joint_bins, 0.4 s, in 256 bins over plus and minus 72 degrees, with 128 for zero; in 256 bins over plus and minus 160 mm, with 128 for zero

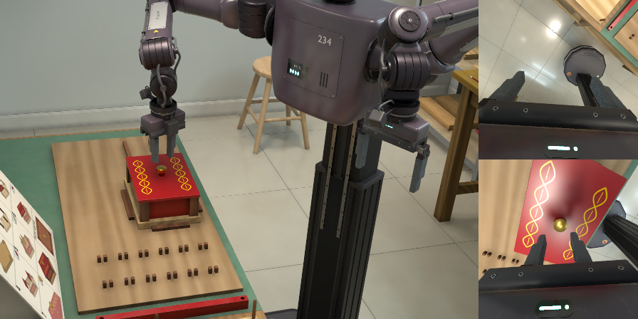R joints 82 83 -99 131 -77 -12 51, 314 -312 166, 1 1 -100, -100 9 -1, 40. L joints 6 135 5 122 -72 44 129, 360 362 425, 0 0 -100, 0 -100 0, 110. Torso joints 844. Base. Camera 1466 938 1103, -67 -57 -48, -67 74 6

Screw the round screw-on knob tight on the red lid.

155 97 114 125 125 141 156 92 128 128 128 128 127 128 128 255 128 128 128 128
